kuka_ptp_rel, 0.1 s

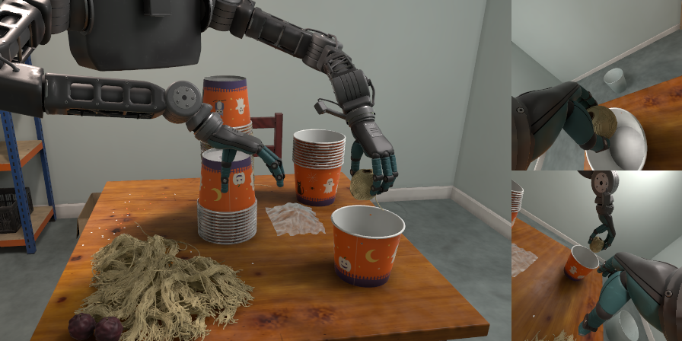R joints 62 43 -87 112 -141 40 -146, 498 -18 244, 14 13 -98, 64 74 19, 96, tips 15 -12 123, 21 106 124, 4 106 126, -12 106 122. L joints 60 44 -75 89 48 -51 36, 637 197 228, 1 0 -100, -96 26 -1, 52, tips 15 -8 124, 21 -76 125, 4 -74 125, -12 -70 122. Torso joints 438. Base. Camera 1141 -565 578, -71 62 -34, 65 76 1

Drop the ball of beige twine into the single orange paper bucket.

R: PTP_REL {A1 0.04, A2 -0.05, A3 0.01, A4 -0.08, A5 0.05, A6 -0.02, A7 -0.04}
L: PTP_REL {A1 -1.03, A2 -0.44, A3 -0.17, A4 -1.48, A5 -0.73, A6 1.45, A7 -0.04}
L: GRIP(37.0)
